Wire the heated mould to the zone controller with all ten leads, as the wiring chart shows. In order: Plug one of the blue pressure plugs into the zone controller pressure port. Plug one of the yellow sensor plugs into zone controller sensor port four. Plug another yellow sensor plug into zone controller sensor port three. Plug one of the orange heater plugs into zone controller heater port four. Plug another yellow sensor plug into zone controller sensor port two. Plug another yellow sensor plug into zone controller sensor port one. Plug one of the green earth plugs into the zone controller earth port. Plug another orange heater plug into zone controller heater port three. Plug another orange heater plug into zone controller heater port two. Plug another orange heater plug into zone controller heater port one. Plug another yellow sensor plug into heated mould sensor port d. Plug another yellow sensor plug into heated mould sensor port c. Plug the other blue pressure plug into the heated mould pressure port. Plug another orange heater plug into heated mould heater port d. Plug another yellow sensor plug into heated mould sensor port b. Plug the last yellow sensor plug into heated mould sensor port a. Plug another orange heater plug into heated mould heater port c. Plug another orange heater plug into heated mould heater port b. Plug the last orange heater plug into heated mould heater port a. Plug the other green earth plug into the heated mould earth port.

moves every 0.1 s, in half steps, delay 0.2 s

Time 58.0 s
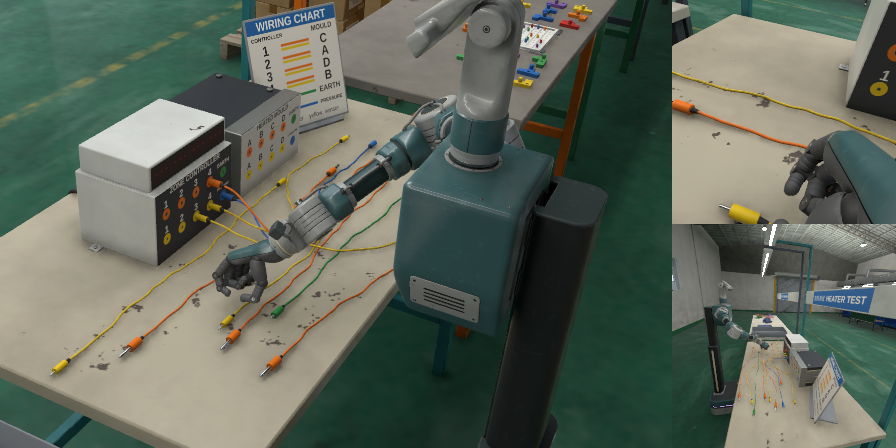C532 R468770601479589460411500545011t517529606i518566607m507543574r490540566l479539559e566692646

R490522475
R487530467
R488532468
R494530479
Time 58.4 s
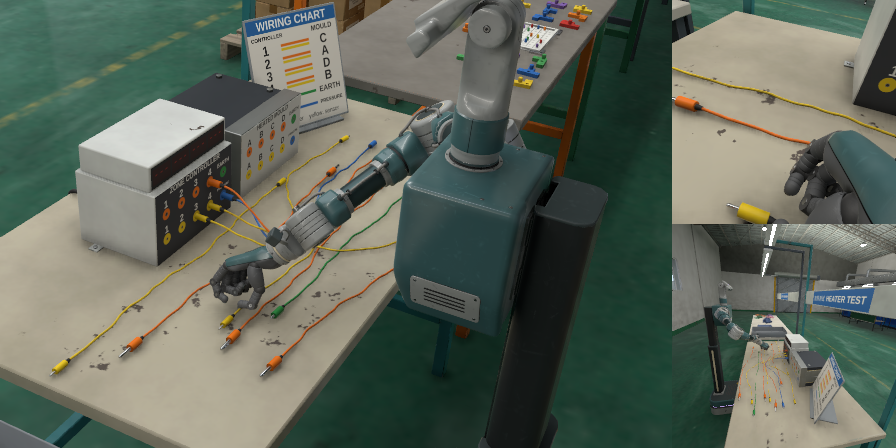C532 R466774597479589460411500545011t517529606i518566607m507543574r490540566l479539559e562696644

R498522490
R498510496500500500500
hold
Rt501499501
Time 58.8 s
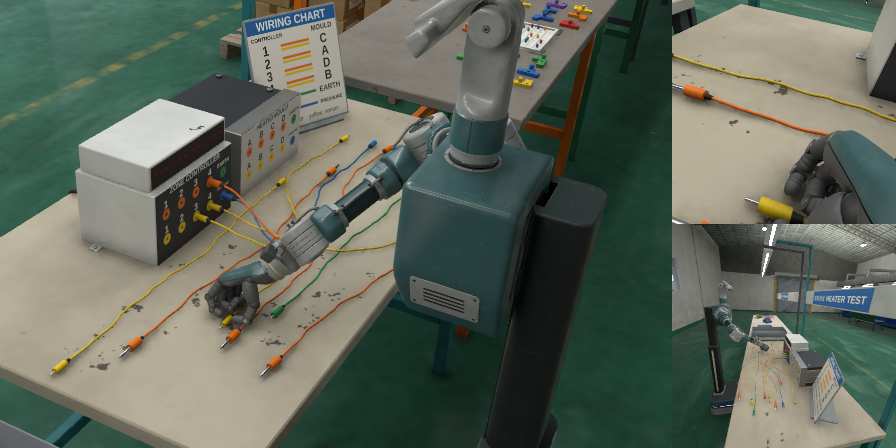C532 R465779595479589459411500545011t517529606i518566607m507543574r490540566l479539559e561700642

hold
hold
hold
hold
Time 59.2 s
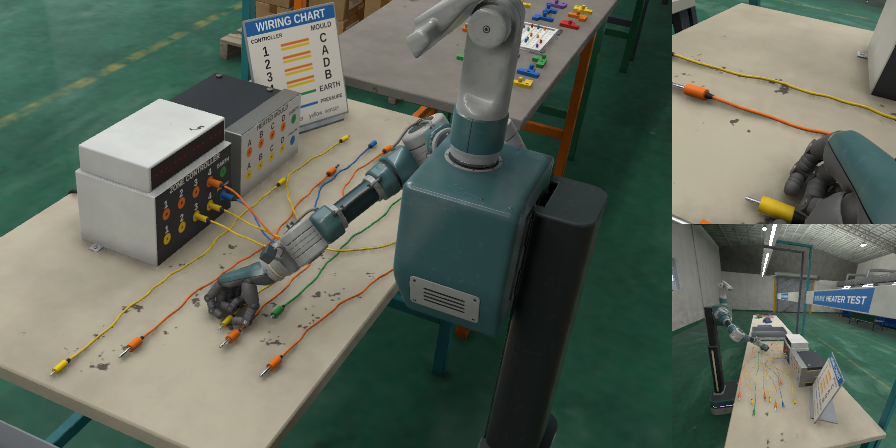C532 R464779595479589459411500545012t518528607i518566607m507543574r490540566l479539559e560700642

Rt500503500i500498500
R501500496t500505500i500495501
hold
R501502496t500503500i501495500
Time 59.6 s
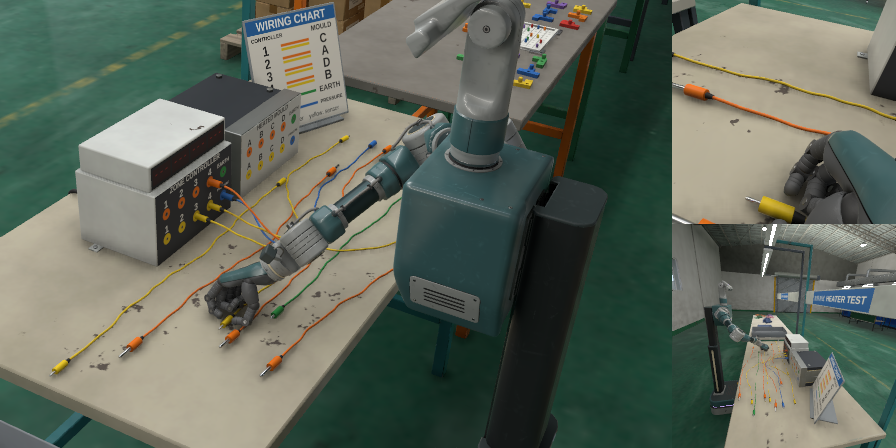C532 R465779595479589459411500545008t518530607i518564608m507543574r490540566l479539559e560700642

R500502497t500502500i501494500
Ri501494500
Rt499500500i500497500
R501498499t500505497i501494496m500500499r500500499l500500499
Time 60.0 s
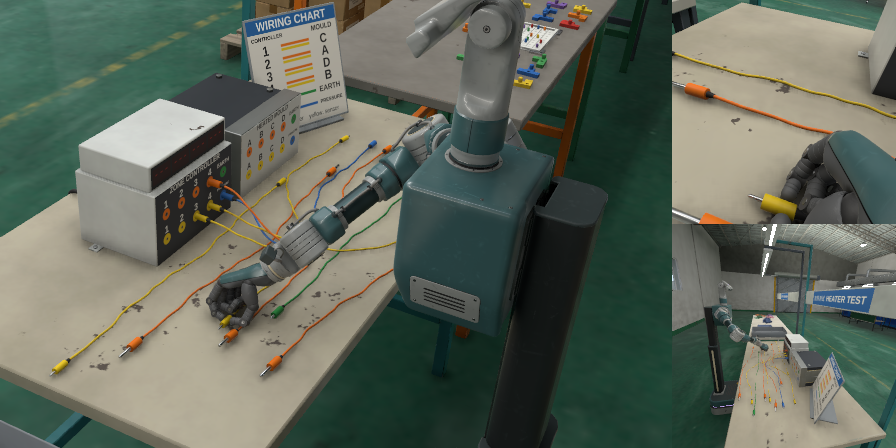C532 R464779594479589459411500545003t518533607i519558609m507543574r490540566l479539559e560700642

R501484499t501512494i502489493m500500497r500500497l500500497
R501464501501502499500t502517491i503485490l501500497
R498442511501520499500m500500497r500500497e508474512
R496432523503538500500m500500497r500500497l501501498e510482509
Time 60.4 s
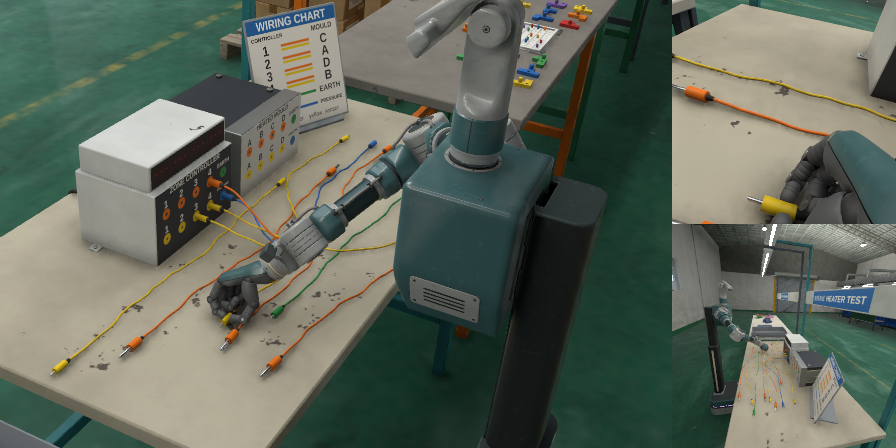C532 R464776595480589460411500546001t517534606i519556607m507544571r490540564l479539557e561698643

R493442542503550500500m500500497r500500497l500500498e507492504
R488462559501554499500m500500497r500500497l500500498
R486478567503554497500m500500497r500500497l500500498
R484486569503554497500
